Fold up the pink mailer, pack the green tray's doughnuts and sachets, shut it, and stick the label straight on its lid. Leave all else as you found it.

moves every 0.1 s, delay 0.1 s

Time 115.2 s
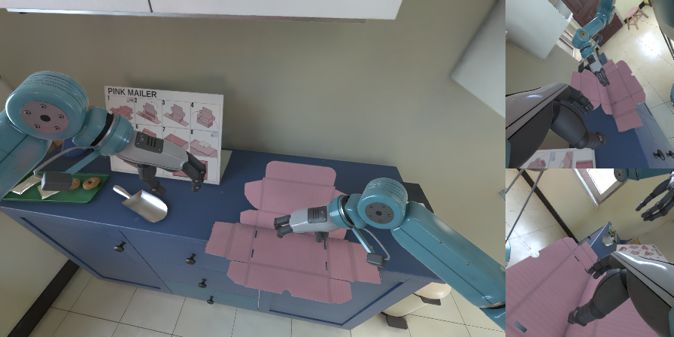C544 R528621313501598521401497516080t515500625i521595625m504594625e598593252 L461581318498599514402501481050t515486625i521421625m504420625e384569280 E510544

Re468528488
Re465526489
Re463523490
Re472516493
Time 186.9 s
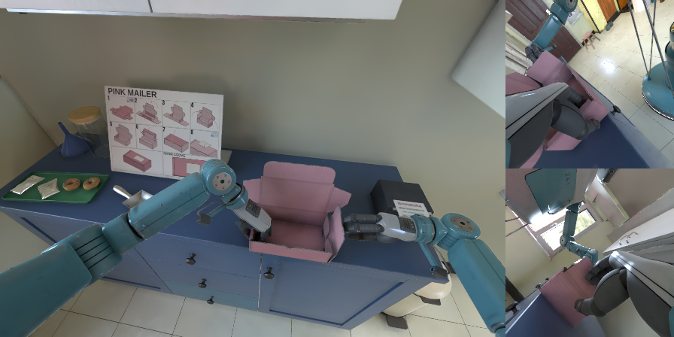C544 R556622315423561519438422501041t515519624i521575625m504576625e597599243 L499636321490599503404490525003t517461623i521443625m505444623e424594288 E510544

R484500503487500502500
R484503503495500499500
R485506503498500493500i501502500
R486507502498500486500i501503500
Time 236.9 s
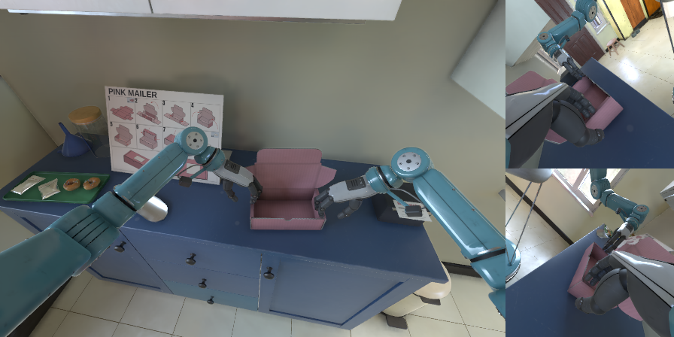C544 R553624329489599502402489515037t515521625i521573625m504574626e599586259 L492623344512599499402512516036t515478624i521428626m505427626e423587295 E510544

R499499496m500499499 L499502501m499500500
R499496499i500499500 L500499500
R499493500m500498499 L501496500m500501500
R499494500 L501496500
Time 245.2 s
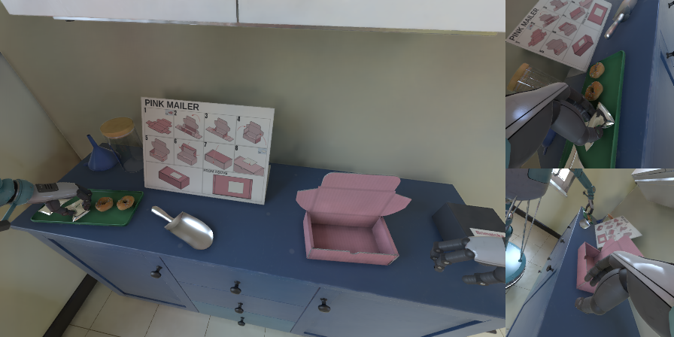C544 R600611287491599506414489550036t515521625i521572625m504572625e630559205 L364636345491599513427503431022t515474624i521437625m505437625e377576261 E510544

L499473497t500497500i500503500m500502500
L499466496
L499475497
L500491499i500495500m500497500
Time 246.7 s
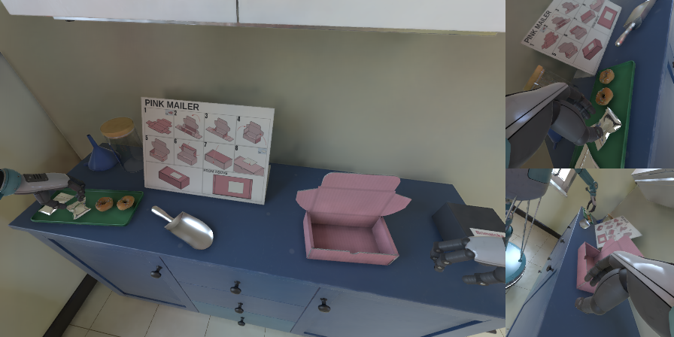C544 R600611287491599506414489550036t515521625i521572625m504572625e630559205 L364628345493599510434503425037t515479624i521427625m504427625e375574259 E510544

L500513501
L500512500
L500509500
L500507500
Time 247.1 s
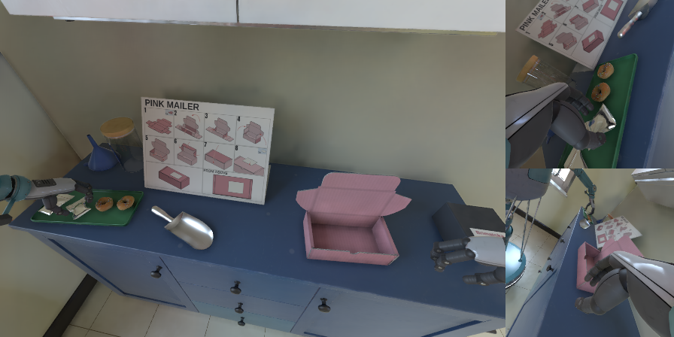C544 R600611287491599506414489550036t515521625i521572625m504572625e630559205 L364634345493599509436503423049t515485624i521421625m504421625e376576260 E510544

L500506500
L500506500
hold
hold
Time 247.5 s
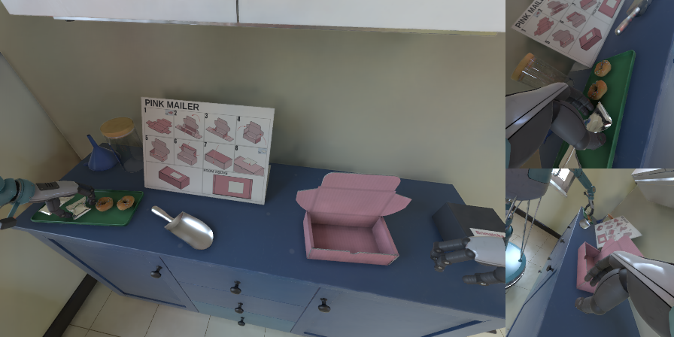C544 R600611288491599506414489550036t515521625i521572625m504572625e630559205 L364636345493599509436503423049t515485624i521421625m504421625e377577261 E510544

hold
L500502500t500494500i500505500m500505500
L500501500t500488500i500511500m500511500
Lt500488500i500512500m500512500
R500500500 Lt500489500i500511500m500512500
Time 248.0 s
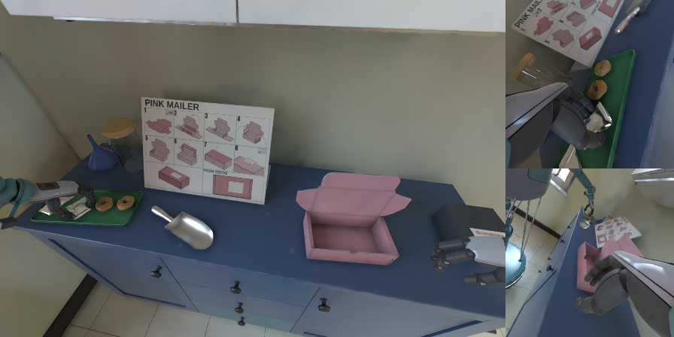C544 R600611287491599506414489550036t515521625i521572625m504572625e630559205 L364636345493599509437502423032t515478624i521430625m504430625e377577261 E510544

Lt500490500i500510500m500510500
Lt500489500i500504500m500505500
Lt500495500i500505500m500505500
Lt501497499i500502499m500502499
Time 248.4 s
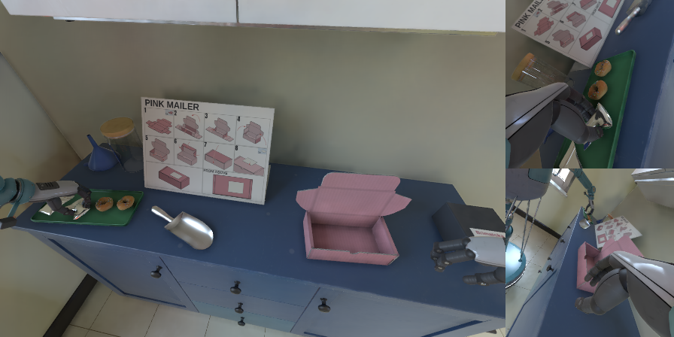C544 R600611287491599506414489550036t515521625i521572625m504572625e630559205 L364636346493599509436502423021t514472625i521436626m504437626e377577261 E510544

Lt501492498i499506499m500505499
Lt501489497i499508498m500505498
hold
hold
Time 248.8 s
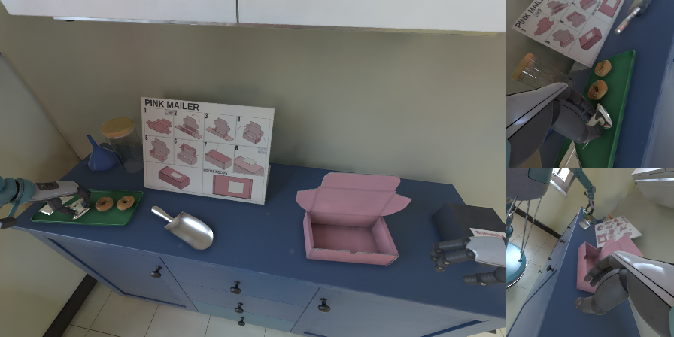C544 R600611287491599506414489550036t515521625i521572625m504572625e630559205 L364636345493599509436502423014t515470624i521441625m504441625e377577261 E510544

hold
Li500503499
hold
hold
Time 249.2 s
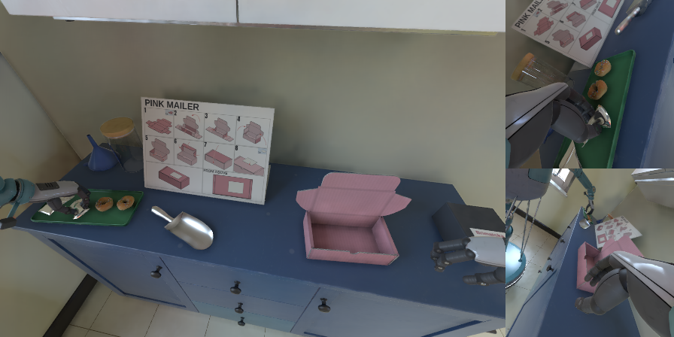C544 R600611287491599506414489550036t515521625i521572625m504572625e630559205 L364636345493599509436502423012t515469624i521442625m504441625e377577261 E510544

hold
hold
hold
hold
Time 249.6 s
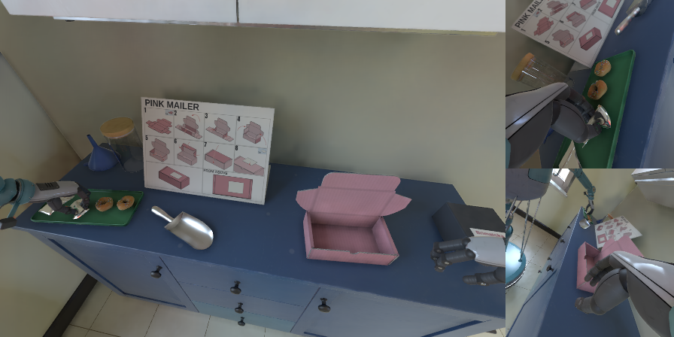C544 R600611287491599506414489550036t515521625i521572625m504572625e630559205 L364636345493599509436502423012t515469624i521442625m504441625e377577261 E510544

hold
hold
hold
hold
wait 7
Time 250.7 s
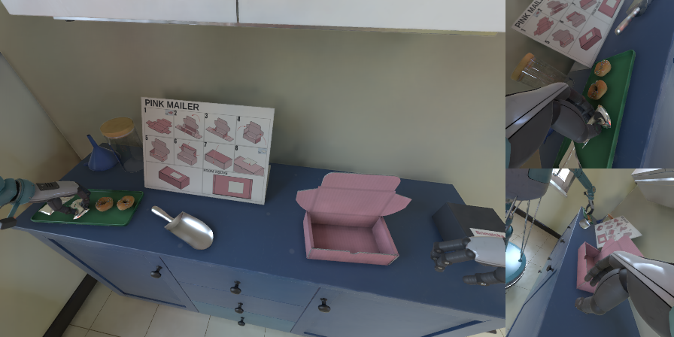C544 R600611287491599506414489550036t515521625i521572625m504572625e630559205 L364636345493599509436502423012t515468624i521442625m504441625e377577261 E510544

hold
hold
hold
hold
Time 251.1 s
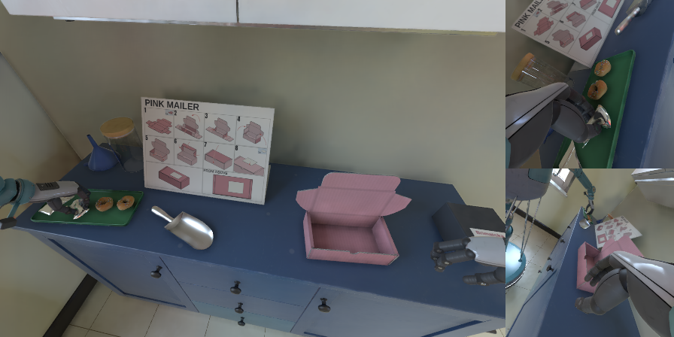C544 R600611287491599506414489550036t515521625i521572625m504572625e630559205 L364636345493599509436502423011t515468624i521442625m504441625e377577261 E510544

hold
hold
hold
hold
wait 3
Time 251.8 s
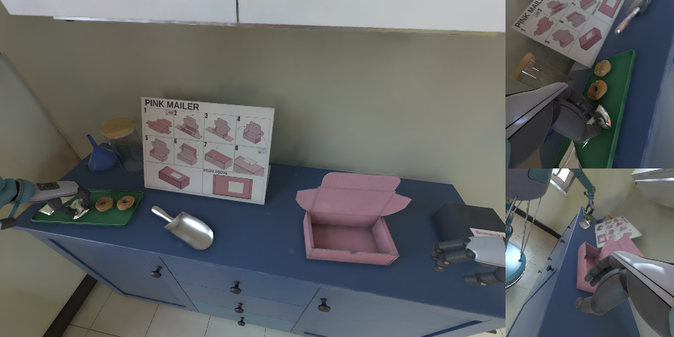C544 R600611287491599506414489550036t515521625i521572625m504572625e630559205 L364636345493599509436502423011t515468624i521442625m504441625e377577261 E510544

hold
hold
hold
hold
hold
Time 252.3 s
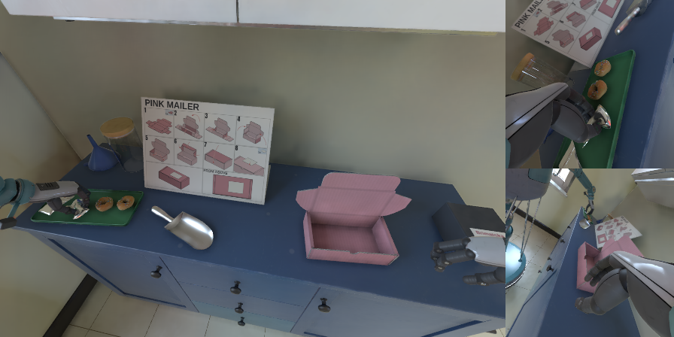C544 R600611287491599506414489550036t515521625i521572625m504572625e630559205 L364636345493599509436502423011t515468624i521442625m504441625e377577261 E510544

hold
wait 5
L500499500
L500496500
L500493500
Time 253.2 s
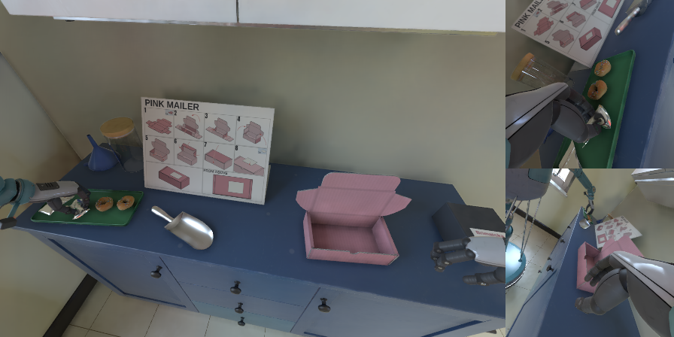C544 R600611287491599506414489550036t515521625i521572625m504572625e630559205 L364636345493599509436502423011t515468624i521442625m504441625e377577260 E510544

L500489500
L499485499t501496499i500501500
L499482498t501498500m500501500
L500480497i500501500
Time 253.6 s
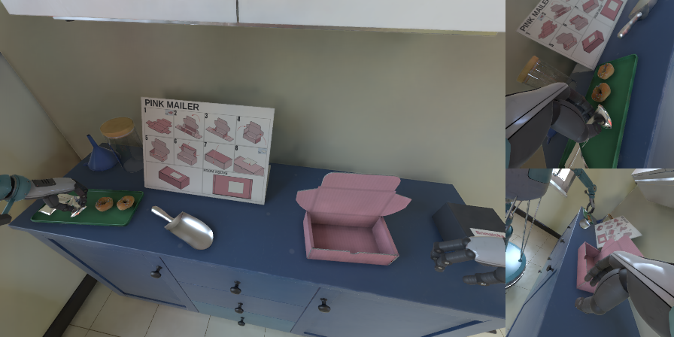C544 R600611287491599506414489550036t515521625i521572625m504572625e630559205 L364631345493599509436503423011t515468624i521442625m504441625e375574258 E510544

L500478497
L500486498t500495499m500502500
hold
L500500500
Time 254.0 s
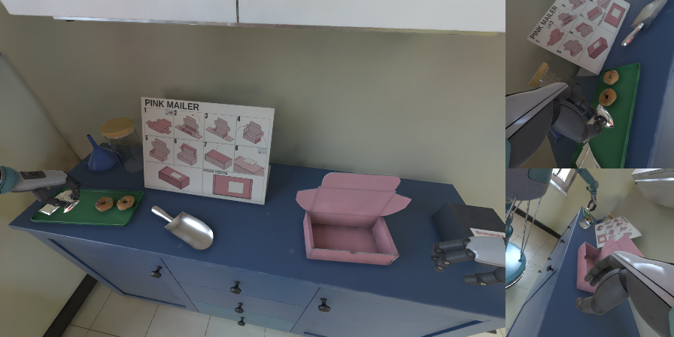C544 R600611287491599506414489550036t515521625i521572625m504572625e630559205 L364624344493599509436503423013t515469624i521441625m504441625e373571257 E510544

Lm500502499
Li500503499
hold
hold
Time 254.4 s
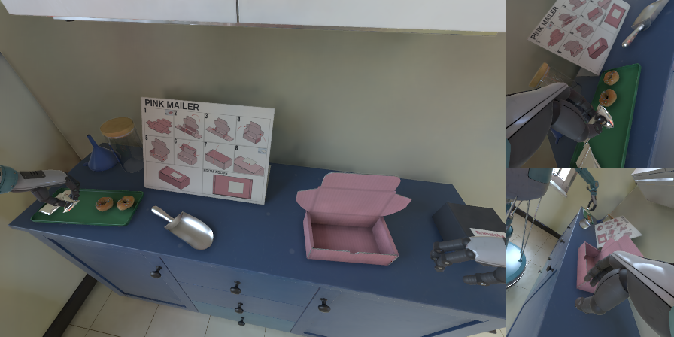C544 R600611287491599506414489550036t515521625i521572625m504572625e630559205 L364624344493599509436503423012t515469624i521442625m504442625e373571257 E510544

hold
hold
hold
hold
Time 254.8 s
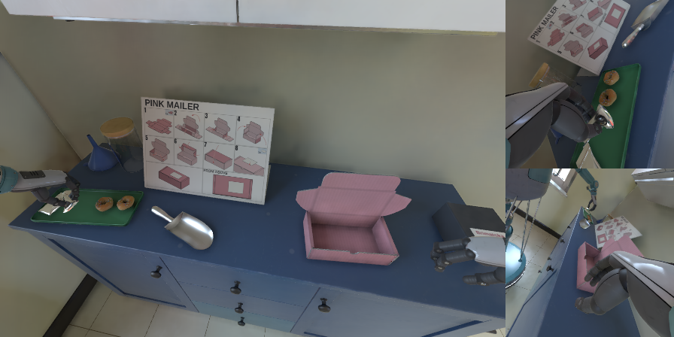C544 R600611287491599506414489550036t515521625i521572625m504572625e630559205 L364624344493599509436503423012t515469624i521442625m504442625e373571257 E510544

hold
hold
hold
hold
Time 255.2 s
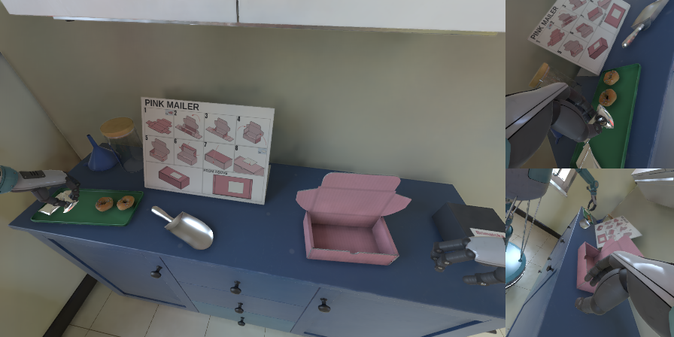C544 R600611287491599506414489550036t515521625i521572625m504572625e630559205 L364624344493599509436503423012t515469624i521442625m504442625e373571257 E510544

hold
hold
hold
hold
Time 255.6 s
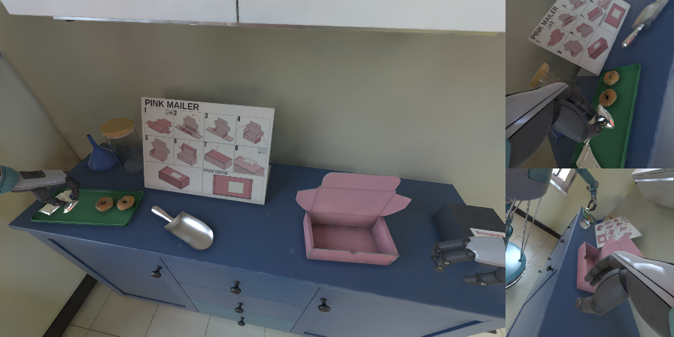C544 R600611287491599506414489550036t515521625i521572625m504572625e630559205 L364624344493599509436503423012t515469624i521442625m504442625e373571257 E510544

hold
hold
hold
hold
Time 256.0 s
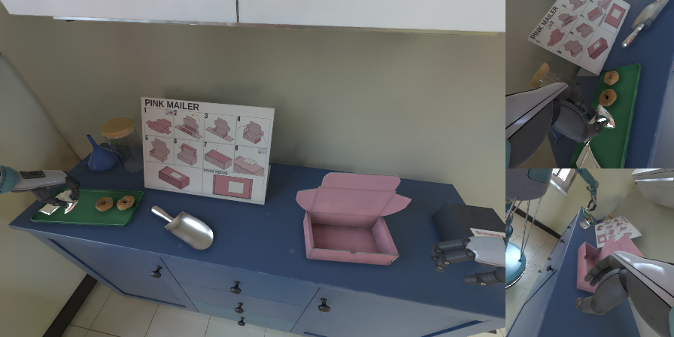C544 R600611287491599506414489550036t515521625i521572625m504572625e630559205 L364624344493599509436503423012t515469624i521442625m504442625e373571257 E510544

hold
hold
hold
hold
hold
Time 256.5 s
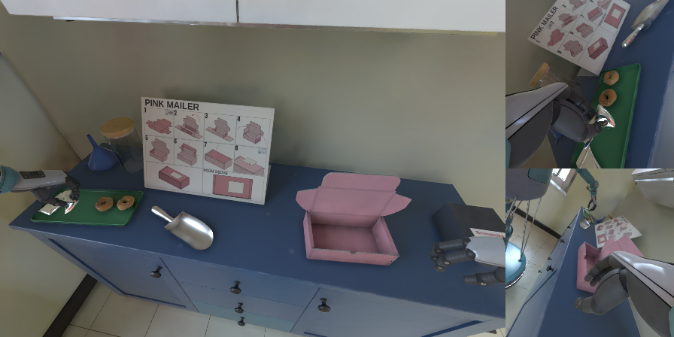C544 R600611287491599506414489550036t515521625i521572625m504572625e630559205 L364624344493599509436503423012t515469624i521442625m504442625e373571257 E510544

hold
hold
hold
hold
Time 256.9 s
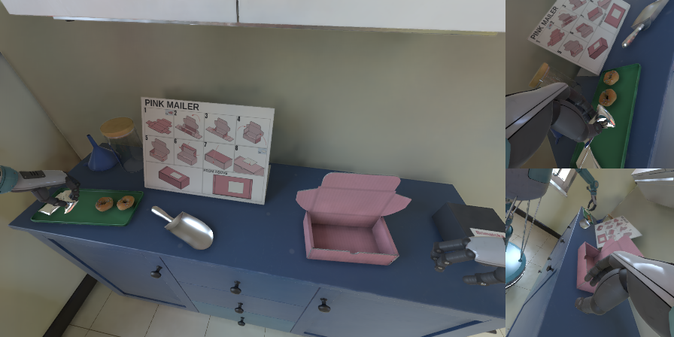C544 R600611287491599506414489550036t515521625i521572625m504572625e630559205 L364624344493599509436503423012t515469624i521442625m504442625e373571257 E510544

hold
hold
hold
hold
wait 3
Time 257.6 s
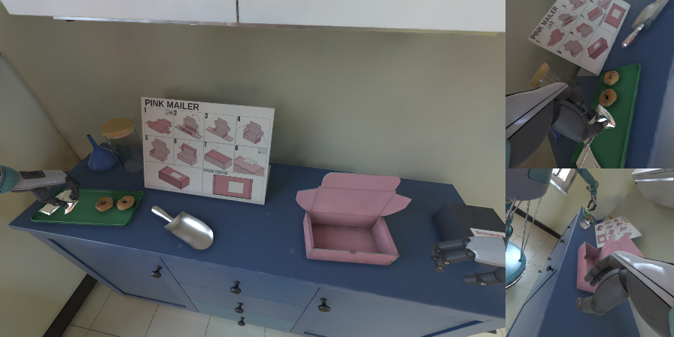C544 R600611287491599506414489550036t515521625i521572625m504572625e630559205 L364624344493599509436503423012t515469624i521442625m504442625e373571257 E510544

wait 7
L517494496501503501500
L535487491502506501500
L543484488502508502500
L544485488502508502500t500495499
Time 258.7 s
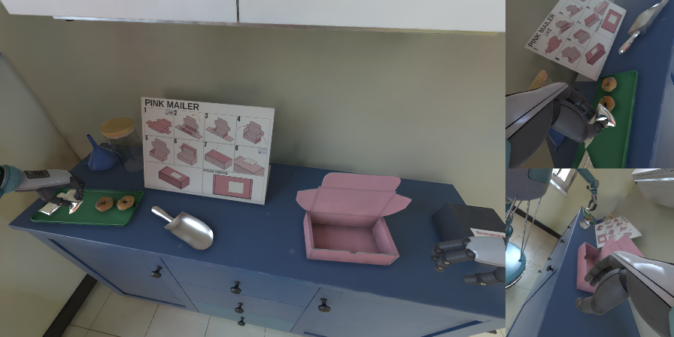C544 R600611287491599506414489550036t515521625i521572625m504572625e630559205 L373620342492599511432503427012t515469624i521442625m504442625e371570250 E510544

L548487488502508501500t500494499e497498485
L552490487502509501500i500503499m500502499e498499489
L558492485501511501500t500493498i500504499m500503499e499500494
L562494484501511500500t500493498e500500499
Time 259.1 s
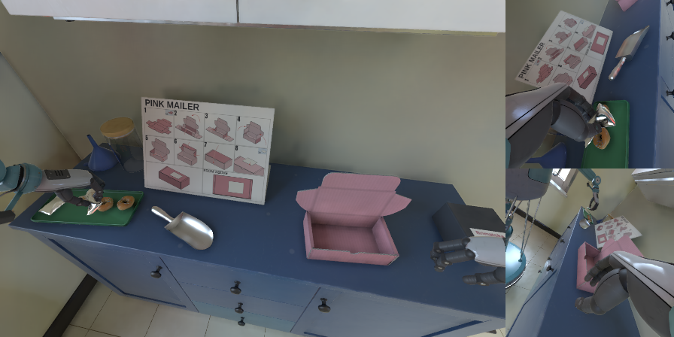C544 R600611287491599506414489550036t515521625i521572625m504572625e630559205 L394615336491598515423503436010t515468624i521442625m504442625e370570245 E510544

L564495484501511500500i500504499
L564495484501512500500
L564495485501512499500t500495499i500502500
L564496486501512499500t500496499m500502500
